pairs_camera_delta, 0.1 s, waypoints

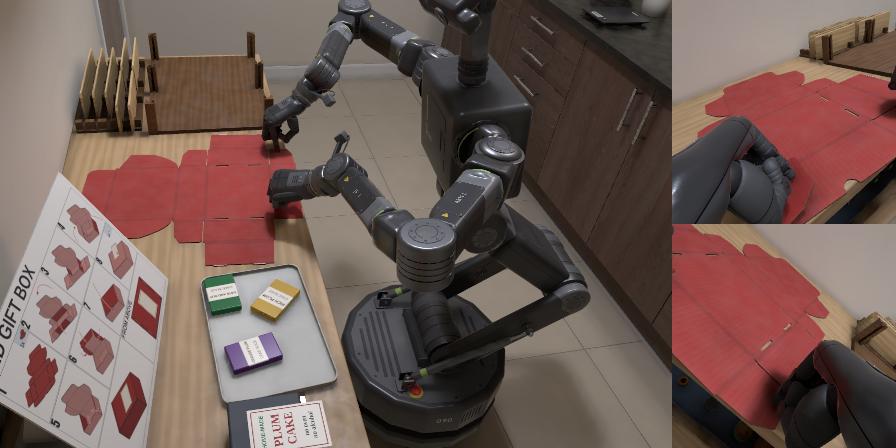R -154 -200 1550, -16 83 54, -91 10 -41, 0, tips 21 44 80, 17 47 124, 6 44 74, -10 40 66, -22 39 60. L -120 -65 1364, -21 38 90, 96 24 12, 0, tips 21 -44 80, 17 -49 125, 6 -44 74, -10 -40 66, -23 -39 60. Base. Camera 853, 7 -77 -63

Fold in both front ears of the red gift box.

R: position x=+1 y=+5 z=+4 rotation rx=+0.4 ry=+0.4 rz=-0.3 thumb thumb_x=+0 thumb_y=+0 thumb_z=+0 index index_x=-1 index_y=+7 index_z=+2 middle middle_x=-1 middle_y=+0 middle_z=+0 ring ring_x=+0 ring_y=+0 ring_z=+0 little little_x=+0 little_y=+0 little_z=+1 | L: position x=-1 y=+10 z=+13 rotation rx=+0.0 ry=-0.1 rz=+0.0 thumb thumb_x=+1 thumb_y=+0 thumb_z=+0 index index_x=+0 index_y=-2 index_z=+1 middle middle_x=+0 middle_y=+0 middle_z=+0 ring ring_x=+0 ring_y=+0 ring_z=+0 little little_x=+0 little_y=+0 little_z=+1 | base forward=+0 left=+0 turn_left=+0.0
